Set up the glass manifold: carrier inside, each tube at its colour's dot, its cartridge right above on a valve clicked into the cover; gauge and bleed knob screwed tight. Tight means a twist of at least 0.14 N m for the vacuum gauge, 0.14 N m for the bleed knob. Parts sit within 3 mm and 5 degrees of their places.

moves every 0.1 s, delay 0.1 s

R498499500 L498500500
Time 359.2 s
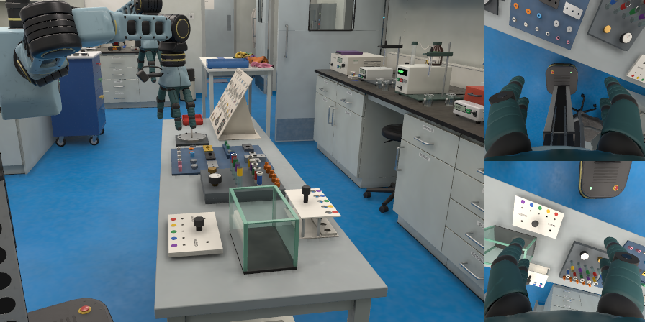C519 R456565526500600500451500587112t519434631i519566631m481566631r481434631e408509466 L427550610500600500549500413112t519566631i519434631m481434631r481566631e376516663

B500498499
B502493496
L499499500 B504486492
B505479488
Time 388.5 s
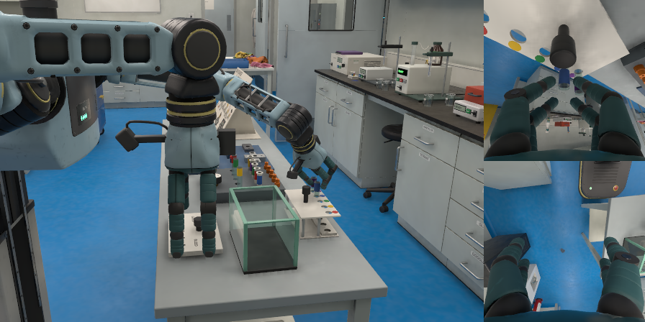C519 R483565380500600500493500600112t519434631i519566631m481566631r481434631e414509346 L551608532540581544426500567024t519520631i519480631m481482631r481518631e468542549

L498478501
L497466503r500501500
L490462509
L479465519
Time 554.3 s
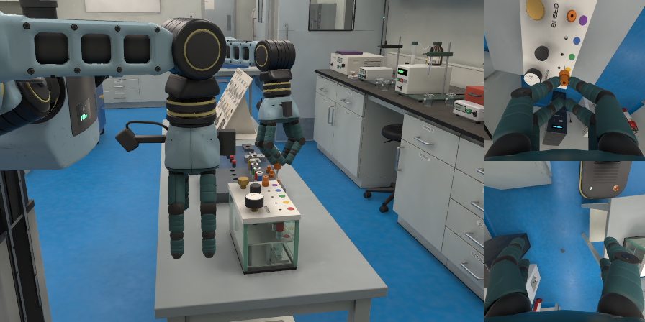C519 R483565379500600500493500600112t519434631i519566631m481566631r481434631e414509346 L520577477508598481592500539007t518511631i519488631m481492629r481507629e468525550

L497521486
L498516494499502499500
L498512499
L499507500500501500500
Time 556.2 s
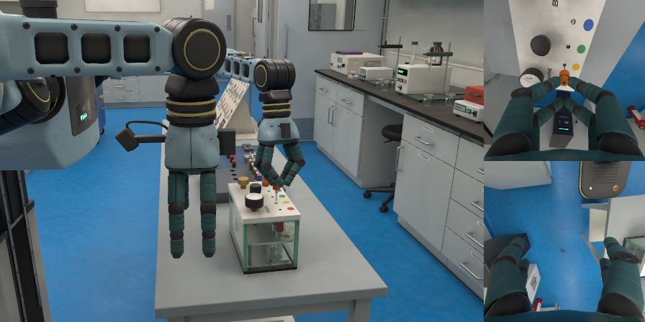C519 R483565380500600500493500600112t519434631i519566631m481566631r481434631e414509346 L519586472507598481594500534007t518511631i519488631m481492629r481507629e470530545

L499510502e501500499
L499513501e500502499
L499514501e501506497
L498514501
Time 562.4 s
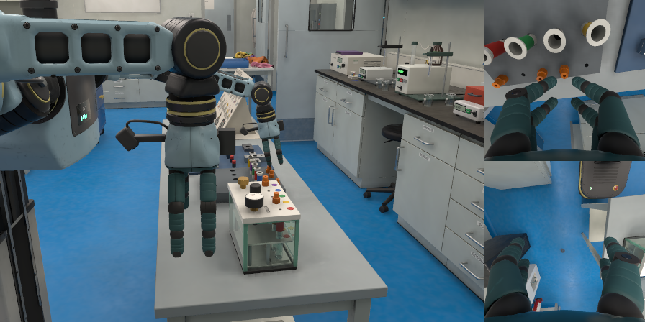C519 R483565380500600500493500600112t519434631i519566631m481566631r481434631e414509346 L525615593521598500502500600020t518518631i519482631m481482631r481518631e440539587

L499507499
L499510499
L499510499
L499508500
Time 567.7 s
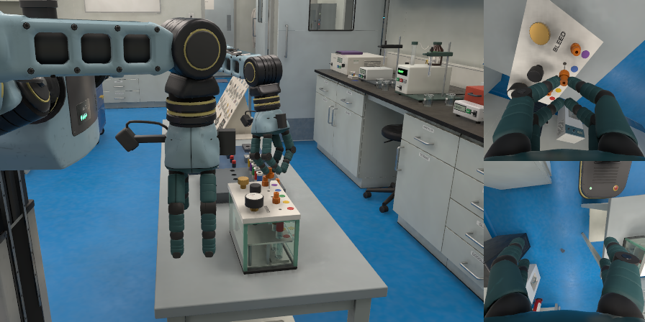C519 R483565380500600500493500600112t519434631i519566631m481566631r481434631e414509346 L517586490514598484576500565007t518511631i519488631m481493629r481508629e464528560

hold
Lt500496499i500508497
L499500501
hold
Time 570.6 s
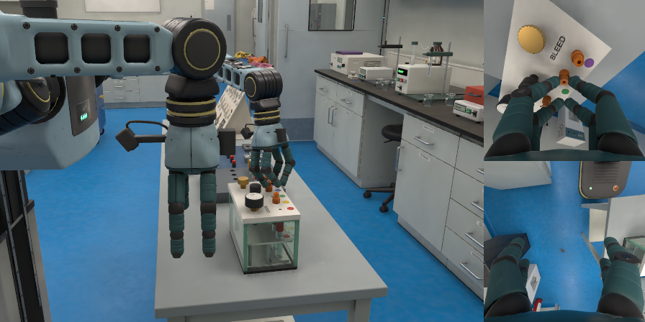C519 R483565380500600500493500600112t519434631i519566631m481566631r481434631e414509346 L517594490513598484576501565010t518513631i519486632m481492629r481509629e465532560

Li500495500m500492501r500507501
Lt500503500i500498500m500494501r500506501
Lm500496501r500504501
L499496501r500503501
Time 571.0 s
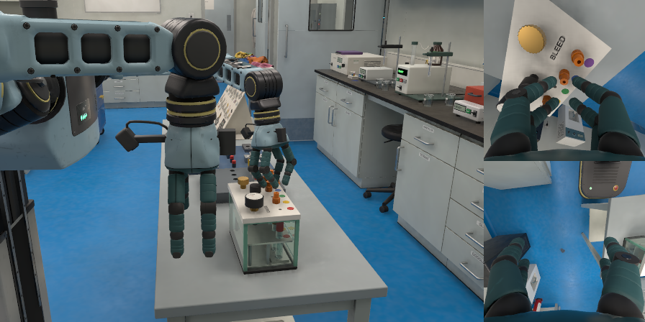C519 R483565380500600500493500600112t519434631i519566631m481566631r481434631e414509346 L517594490513598484576501565021t518519631i519481631m481484630r481516630e465532560

L499488501
L500478505500499500500
L501469511500496501500
L503470523500492501500e494484511
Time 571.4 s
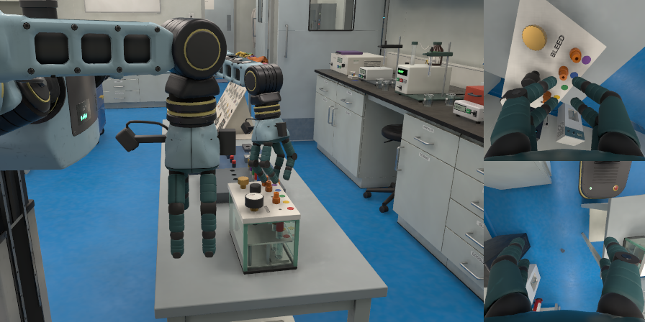C519 R483565380500600500493500600112t519434631i519566631m481566631r481434631e414509346 L518589491513598484576501565021t518519631i519482631m481482631r481518631e464531561

L506479539501488501500
L509494553501485501500
L511508562501482501500
L512519565501479500500
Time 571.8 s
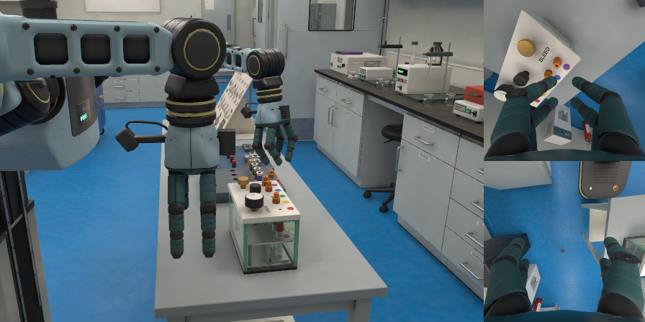C519 R483565380500600500493500600112t519434631i519566631m481566631r481434631e414509346 L520584503514598486566501575021t518519631i519482631m481482631r481518631e461527566

L511525565501477500500
L511528564501476500500e483510522
L510530563501476500500e483510519
L510531563501476499500e484509517
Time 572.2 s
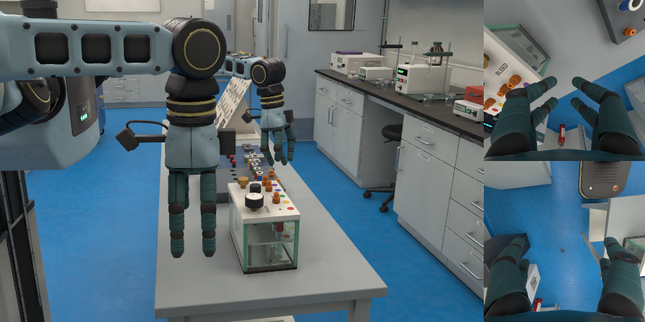C519 R483565380500600500493500600112t519434631i519566631m481566631r481434631e414509346 L524592525516598491544501590021t518519631i519482631m481482631r481518631e454530575

L510532564501477499500e486510514
L510532564500478499500e487510512
L509531562500480498500
L507529556500483498500
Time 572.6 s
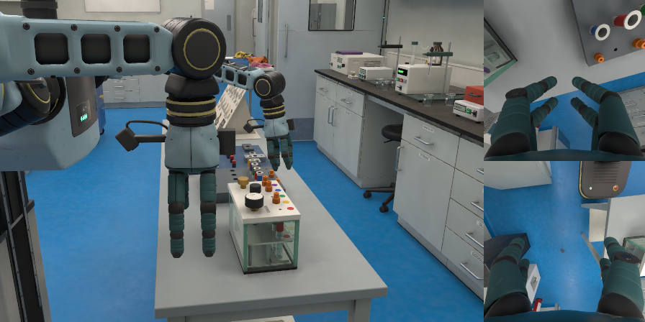C519 R483565380500600500493500600112t519434631i519566631m481566631r481434631e414510346 L527603546519598496519501598021t518519631i519482631m481482631r481518631e449533580

L506526546501487498500
L504522534501491499500
L502518522501494499500
L501513512500496499500
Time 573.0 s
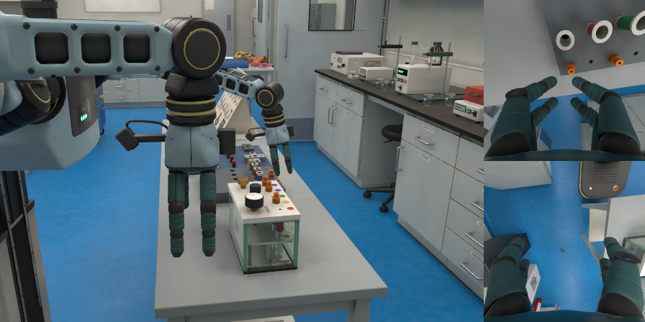C519 R483565380500600500493500600112t519434631i519566631m481566631r481434631e414509346 L529611560520598498506500600021t518519631i519482631m481482631r481518631e447537582

L500509506
L500506503
hold
hold
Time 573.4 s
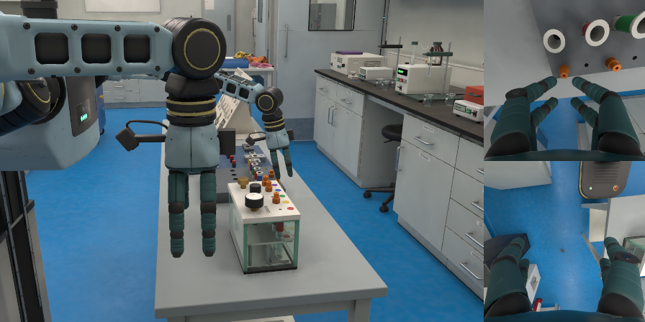C519 R483565380500600500493500600112t519434631i519566631m481566631r481434631e414509346 L529615563521598499502500600021t518519631i519482631m481482631r481518631e447539582

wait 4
L499499499
hold
hold
hold
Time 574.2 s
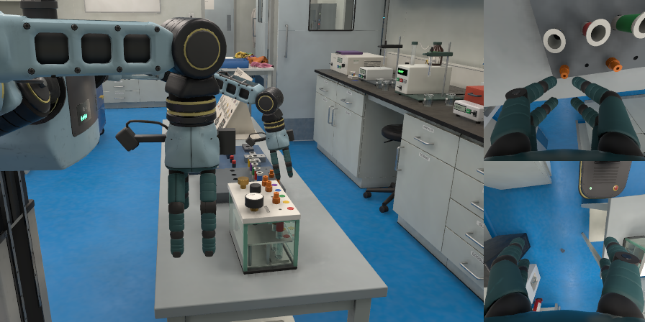C519 R483565380500600500493500600112t519434631i519566631m481566631r481434631e414509346 L529615563521598499502500600021t518519631i519482631m481482631r481518631e447539582

L499503500
L499506500
L499510500
L499510500
L499509500
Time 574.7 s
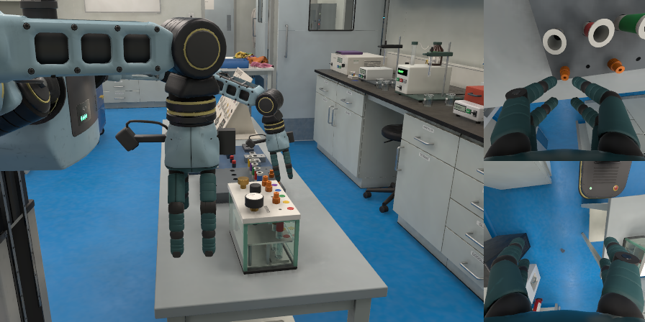C519 R483565380500600500493500600112t519434631i519566631m481566631r481434631e414509346 L529616563521598499502500600021t518519631i519482631m481482631r481518631e447539582

L499506500
hold
hold
hold
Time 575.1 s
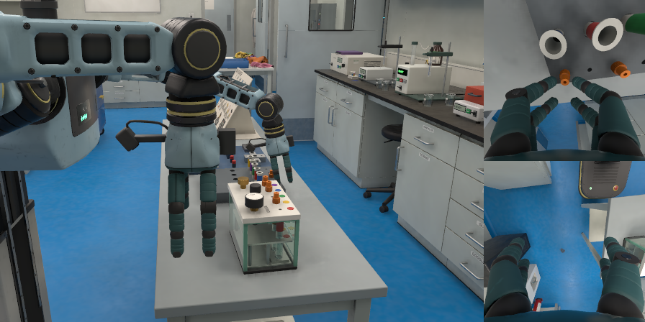C519 R483565380500600500493500600112t519434631i519566631m481566631r481434631e414509346 L530619563521598499502500600021t518519631i519482631m481482631r481518631e447541581

hold
Lt500495500i500505500m500504500r500496500
hold
Lt500495500m500504500r500496500
Lt500495500i500505500m500504500r500496500
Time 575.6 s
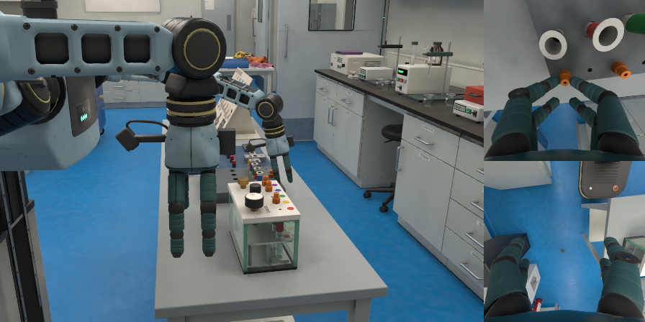C519 R483565380500600500493500600112t519434631i519566631m481566631r481434631e414509346 L530619563521598499502500600013t518514631i519485631m481485631r481515631e447541581

Lt500499500i500502500m500501500r500499500
Lt500496498i500507498m500506498r500494498
L499496500
L499489500t500495498m500505498r500494498
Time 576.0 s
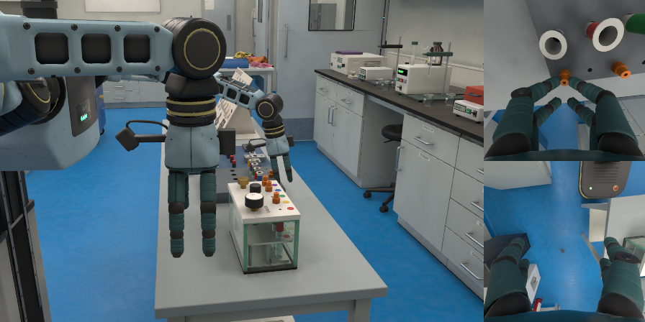C519 R483565380500600500493500600112t519434631i519566631m481566631r481434631e414509346 L530619563521598499502500600008t518512631i519488631m481489630r481511630e447541581

L499478500t500496499
L499466501e499485504
L499453497500501500500i500506497
L498441489500504500500
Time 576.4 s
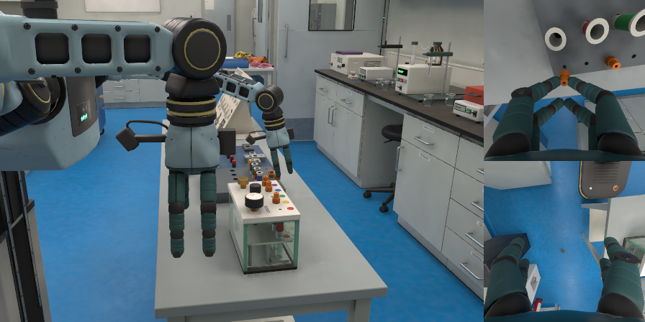C519 R483565380500600500493500600112t519434631i519566631m481566631r481434631e414510346 L530612563521598499502500600007t518511631i519488631m481492629r481507629e447538582

L497435476500507500500
L496437460500510501500
L494444445500512501500
L493454433500514501500e518481483
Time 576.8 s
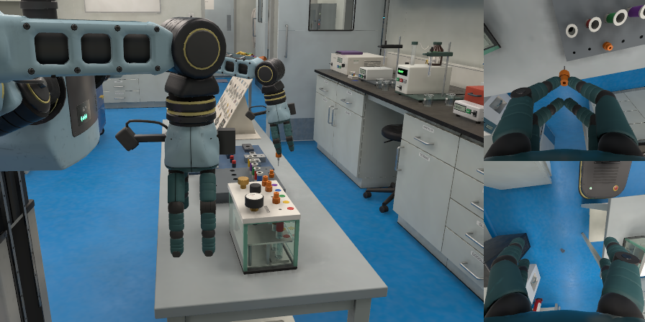C519 R483565380500600500493500600112t519434631i519566631m481566631r481434631e414510346 L529591554521598498510500599007t518511631i519488630m481492629r481507629e446531583

L492464425500515500500
L492472420500516500500
L491479418500516500500
L491484417500517501500
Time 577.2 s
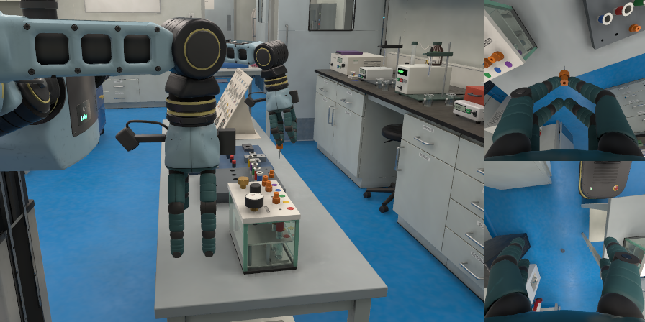C519 R483565380500600500493500600112t519434631i519566631m481566631r481434631e414510346 L528580529520598495527500596007t518511631i519488630m481492629r481507629e452526577

L491486417499517500500e528493459
L490488417499517500500e528492453
L490490417499516500500e525492450
L490493417499515500500e523495445
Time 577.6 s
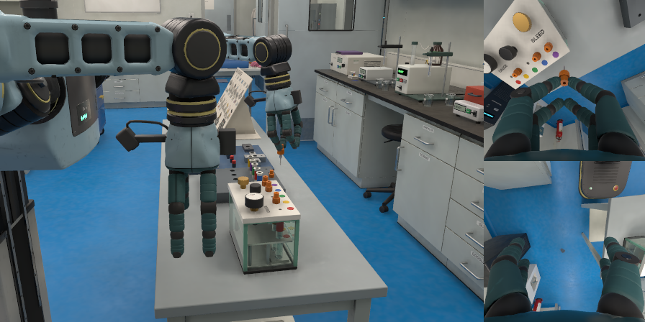C519 R483565380500600500493500600112t519434631i519566631m481566631r481434631e414509346 L526575501518598491545499589007t518511631i519488630m481492629r481507629e462523564

L490500420499514500500
L491508425499513500500
L492515438499510499500
L494522455499507499500
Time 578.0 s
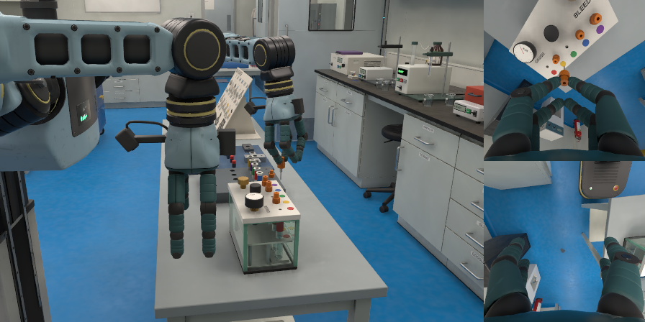C519 R483565379500600500493500600112t519434631i519566631m481566631r481434631e414509346 L523576475516598488559500581007t518511631i519488630m481492629r481507629e469523546

L496523473499505499500
L497521486
L498516494499502499500
L499512498
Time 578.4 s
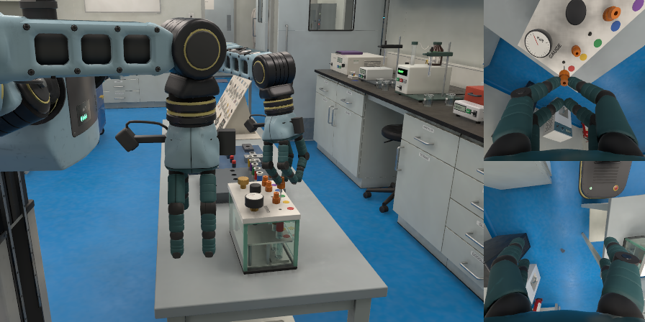C519 R483565380500600500493500600112t519434631i519566631m481566631r481434631e414509346 L523583465516598487563500578007t518511631i519488630m481492629r481507629e471527536

L499508500
hold
hold
hold
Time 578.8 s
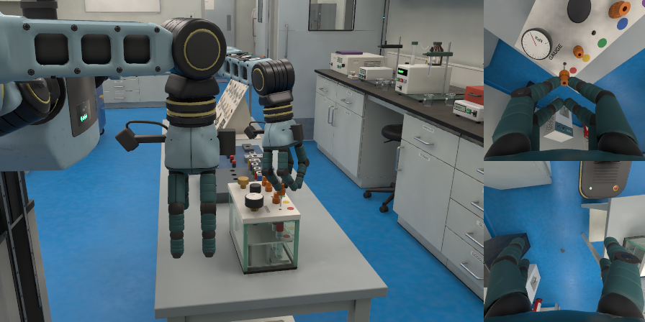C519 R483565380500600500493500600112t519434631i519566631m481566631r481434631e414509346 L523586464516598487563500577007t518511631i519488630m481492629r481507629e471528536

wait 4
L499499502
hold
hold
hold
L498502502
L498505502
L498509502e500503500
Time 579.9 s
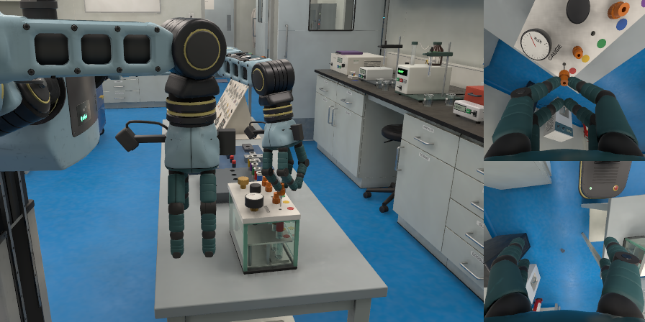C519 R483565380500600500493500600112t519434631i519566631m481566631r481434631e414509346 L523586465516598487563500577007t518511631i519488630m481492629r481507629e471529536

L499511502e500503499
L499513501e500505499
L499514501e500507498
L499514501e500505499
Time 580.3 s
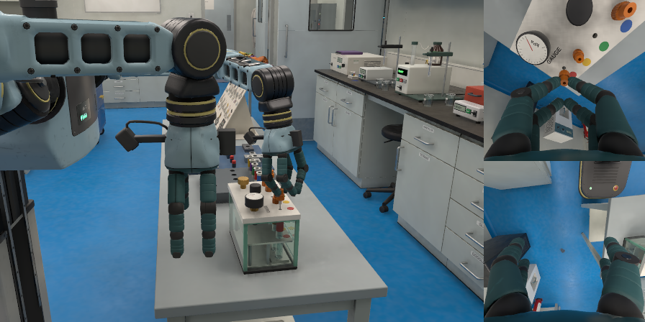C519 R483565380500600500493500600112t519434631i519566631m481566631r481434631e414509346 L522589465516598487563500577007t518511631i519488630m481492629r481507629e471530537

L499512501
L499509501
L499506501
L499505501
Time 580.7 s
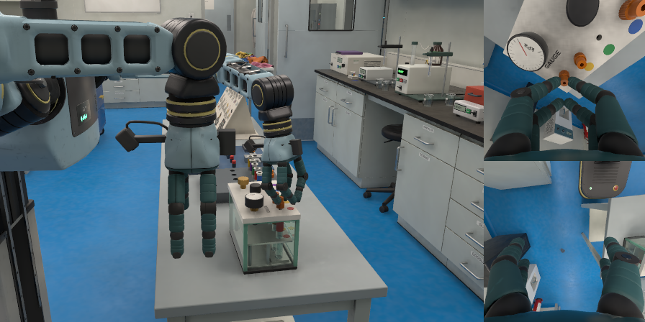C519 R483565380500600500493500600112t519434631i519566631m481566631r481434631e414509346 L523594465516598487563500577007t518511631i519488630m481492629r481507629e471531536

hold
L499500501
L499497501
hold
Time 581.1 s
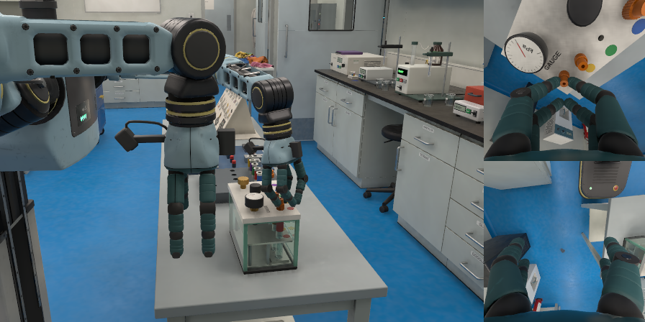C519 R483565380500600500493500600112t519434631i519566631m481566631r481434631e414509346 L522595465516598487563500577007t518511631i519488630m481492629r481507629e472532536

L499497502499501500500
hold
hold
L498498501500500500500
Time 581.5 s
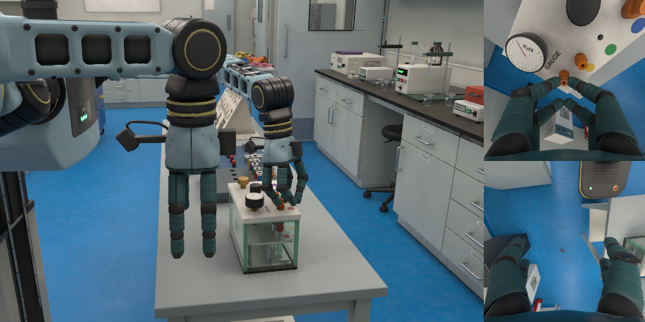C519 R483565380500600500493500600112t519434631i519566631m481566631r481434631e414510346 L523594465516598486564500577007t518511631i519488630m481492629r481507629e471532537

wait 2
Lt500497499i500505499
Lt500499500i500502500
Lt500501500i500499500m500499500r500501500
Lt500503500i500497500m500496500r500504500
Lt500505499i500495499m500494500r500506500
L499499501
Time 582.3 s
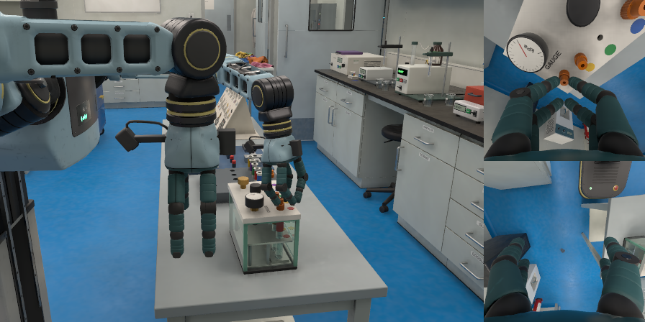C519 R483565380500600500493500600112t519434631i519566631m481566631r481434631e414509346 L522594465516598486564500577012t518514631i519486631m481490629r481509629e471531537

Lt500504500i500498500m500495501r500506501
Li500499501m500496502r500505502
L499498501i500499501m500496502r500505502
L499492501
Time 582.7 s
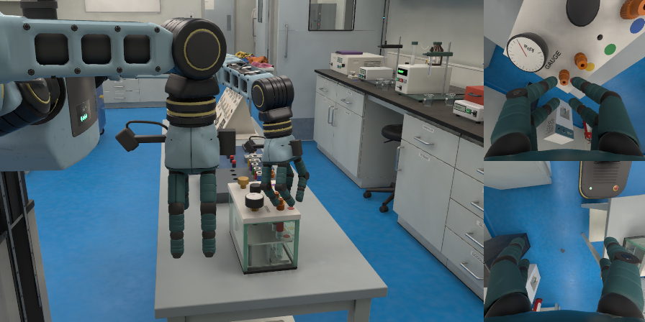C519 R483565380500600500493500600112t519434631i519566631m481566631r481434631e414509346 L522594465516598486564500577019t518518631i519482631m481485630r481515630e471531536

L499483502500499500500m500498501
L499472508500497500500
L500465518500495500500m500499500r500501500
L501469536500492501500m500499500
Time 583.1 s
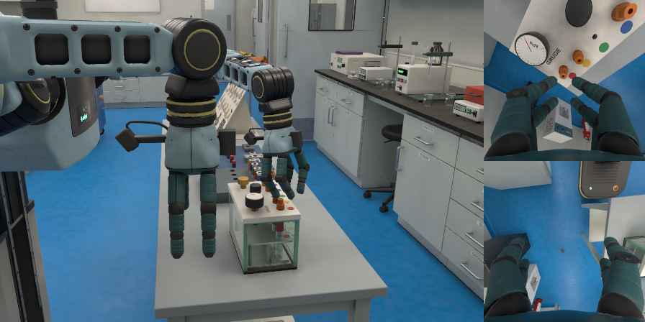C519 R483565380500600500493500600112t519434631i519566631m481566631r481434631e414509346 L523588466516598486563500578020t518518631i519482631m481482631r481518631e471529537

L502478555500489501500e492487540
L503493571501485501500
L504506581501482502500
L504516585501480502500
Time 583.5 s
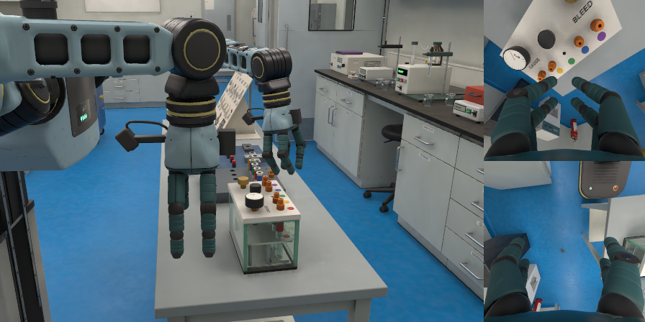C519 R483565380500600500493500600112t519434631i519566631m481566631r481434631e414509346 L523582484518598489552501586020t518518631i519482631m481482631r481518631e469525549

L504522585501479502500
L503525585501477501500e475507545
Re501499500 L503526585501476501500
L503526586501476501500
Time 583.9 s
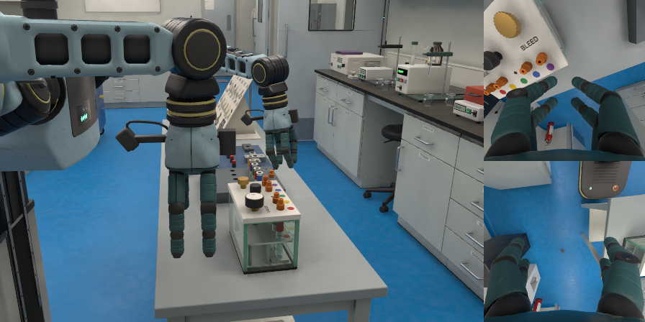C519 R483565380500600500493500600112t519434631i519566631m481566631r481434631e414510346 L525589512518598494529501596020t518518631i519482631m481482631r481518631e461528567

L502526585501476501500
L502526585501476500500
L502525585501477499500
L502525585501478499500
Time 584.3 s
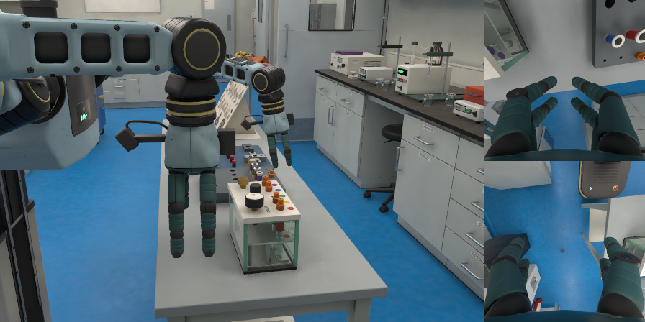C519 R483565380500600500493500600112t519434631i519566631m481566631r481434631e414509347 L525597540518598499502501600020t518518631i519482631m481482631r481518631e451530578

L501525584501479499500
L502524580501481499500
L501523573501484499500
L501521560501488499500e493506504
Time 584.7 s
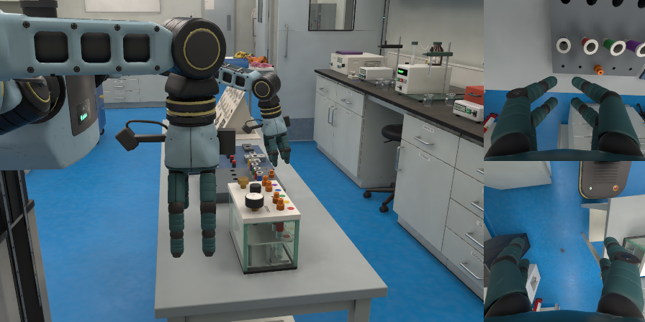C519 R483565380500600500493500600112t519434631i519566631m481566631r481434631e414509347 L526606567519598503479501598020t518518631i519482631m481482631r481518631e444534585

L500519546501492499500e498504501
L500516531501495499500
L500512519501496499500
L499510511
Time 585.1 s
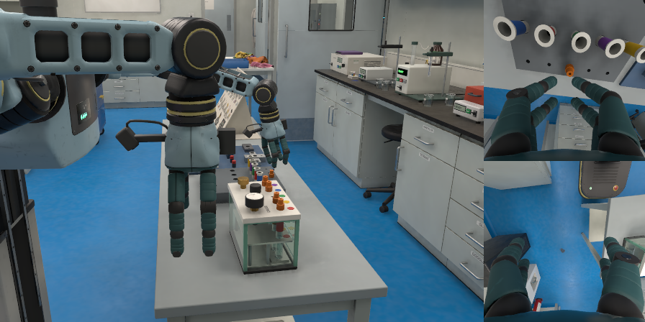C519 R483565380500600500493500600112t519434631i519566631m481566631r481434631e414509347 L526612582519598506469500595020t518518631i519482631m481482631r481518631e442536586

L499507505
L499504502
hold
hold
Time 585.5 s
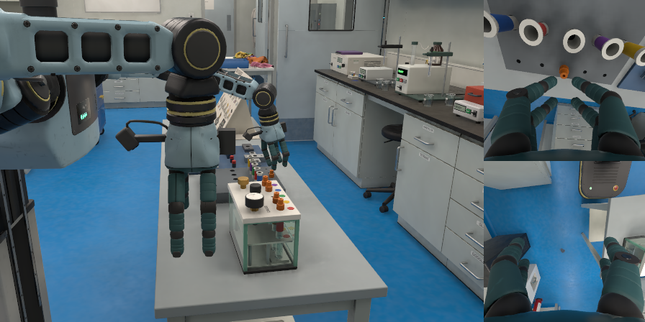C519 R483565380500600500493500600112t519434631i519566631m481566631r481434631e414509347 L526615585519598507468500595020t518518631i519482631m481482631r481518631e442537586

L499500500
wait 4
L499499499
hold
L500499499
hold
hold
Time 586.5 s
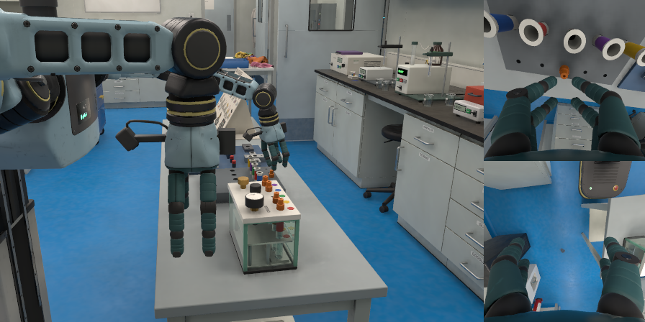C519 R483565380500600500493500600112t519434631i519566631m481566631r481434631e414509347 L526615584519598507468500595020t518518631i519482631m481482631r481518631e442537585

hold
L499503500
L499506499
L499509499
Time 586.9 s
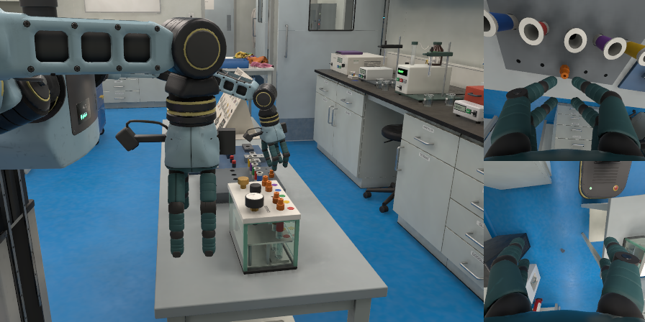C519 R483565380500600500493500600112t519434631i519566631m481566631r481434631e414509347 L526615584519598507468500595020t518518631i519482631m481482631r481518631e443537585

L499510499
L499509500
L499506500
hold
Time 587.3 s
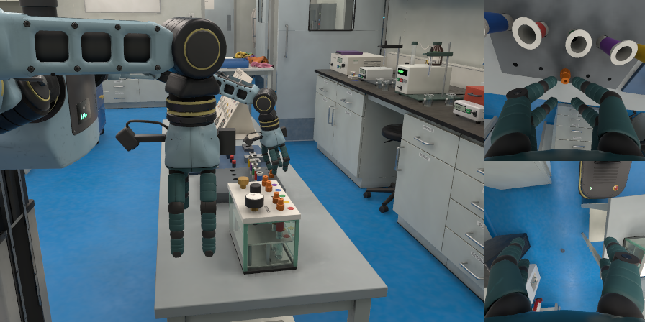C519 R483565380500600500493500600112t519434631i519566631m481566631r481434631e414509347 L526619584519598507468500595020t518518631i519482631m481482631r481518631e443539585

hold
hold
Lt500496500i500505500m500505500r500495500
hold
Lt500496500i500506500m500505500
